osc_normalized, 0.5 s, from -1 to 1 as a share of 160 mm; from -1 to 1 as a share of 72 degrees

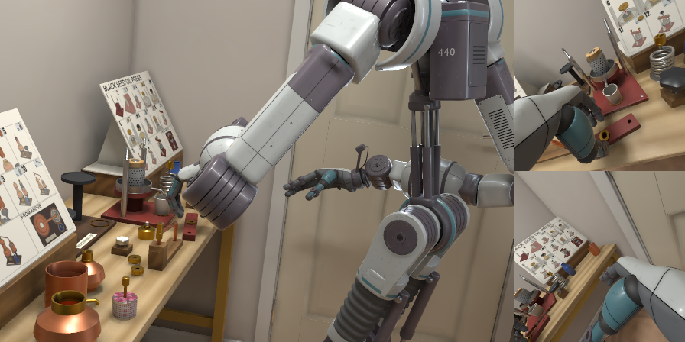R 390 -166 68, 37 83 -42, 87 -46 -16, 119, tips 21 -14 152, 30 130 154, 6 130 154. L 491 192 48, 0 -1 -100, -74 -67 0, 41, tips 22 -27 153, 34 -89 154, 9 -88 155. Base. Camera -663 1419 634, 59 -76 -26, -77 -63 11

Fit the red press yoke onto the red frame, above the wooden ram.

[0.000, 0.000, 0.000, 0.000, 0.000, 0.000, -1.00, 0.000, 0.000, 0.000, 0.000, 0.000, 0.000, 0.000, 0.000, 0.000, 0.003, 0.007, -0.180, 0.000, 0.000, 0.000, 0.30, 0.000, 0.000, 0.000, 0.000, 0.000, 0.000, 0.000, 0.000, 0.000, 0.000, 0.000, 0.000]
